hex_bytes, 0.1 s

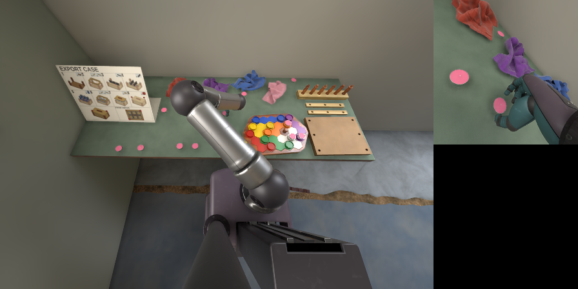R 57 762 577, 0 100 0, -28 0 96, 31, tips 15 15 124, 15 78 125, 7 43 74, -10 40 66, -21 39 59. Base. Camera 797, 0 91 41, 100 0 0

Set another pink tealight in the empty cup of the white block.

8087FD81C800800800AE0800800800800800800800800800800800800800800800800800800
